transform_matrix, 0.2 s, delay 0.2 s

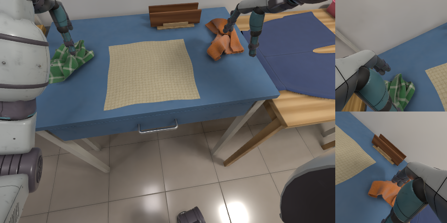R 585 -464 223, 0 0 -100, 100 0 0, 119, tips 21 -14 152, 30 130 154, 6 130 155. L 824 81 230, 0 0 -100, -100 0 0, 119, tips 21 13 152, 30 -130 154, 6 -130 154. Base. Head -24 59. Camera 217 -28 587, 47 -20 -86, -40 -92 0
right matrix: 0.000 1.000 -0.004 0.585 1.000 0.000 0.001 -0.464 0.001 -0.004 -1.000 0.223; gripper: 0.119; thumb: 0.021 -0.014 0.152; index: 0.030 0.130 0.154; middle: 0.006 0.130 0.155
left matrix: 0.000 -1.000 -0.003 0.824 -1.000 0.000 0.001 0.081 -0.001 0.003 -1.000 0.230; gripper: 0.119; thumb: 0.021 0.013 0.152; index: 0.030 -0.130 0.154; middle: 0.006 -0.130 0.154
base: 0.000 0.000 0.000
head: -0.411 1.034

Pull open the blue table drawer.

right matrix: 0.000 1.000 0.000 0.584 1.000 0.000 0.000 -0.463 0.000 0.000 -1.000 0.224
left matrix: 0.000 -1.000 0.000 0.823 -1.000 0.000 0.000 0.082 0.000 0.000 -1.000 0.231
base: -0.105 0.025 -0.086
